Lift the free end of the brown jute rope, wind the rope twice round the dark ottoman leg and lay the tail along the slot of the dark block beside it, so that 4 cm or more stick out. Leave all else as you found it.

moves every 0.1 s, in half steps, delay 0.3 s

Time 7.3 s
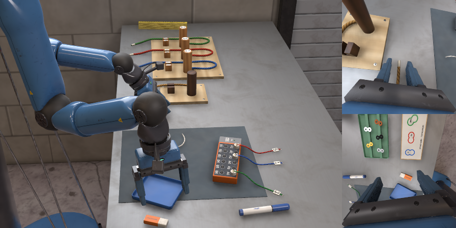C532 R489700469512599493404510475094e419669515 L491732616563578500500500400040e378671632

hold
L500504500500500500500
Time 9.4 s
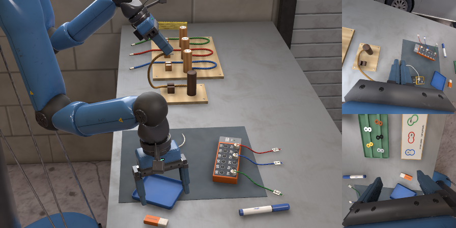C532 R489700469512599493404510475094e419669515 L496667603563577489498487401006e398669627

L606524488488482498500
L605528506488476498500
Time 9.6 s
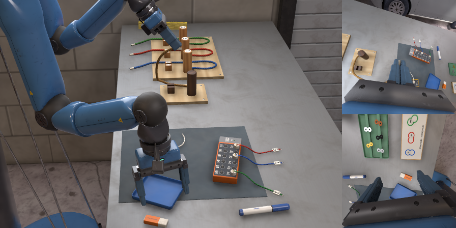C532 R489700469512599493404510475094e419669515 L508665598563577488500484401006e407667624

L602530520488472498500
L597532535488470498500
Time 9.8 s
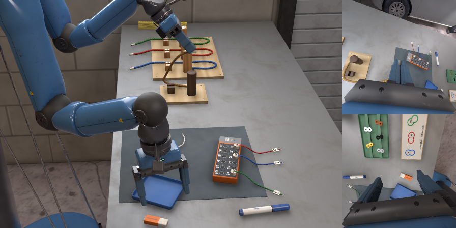C532 R489700469512599493404510475094e419669515 L517668597564576489505481402006e414664622

L593532549486468498500
L582536563486466498500
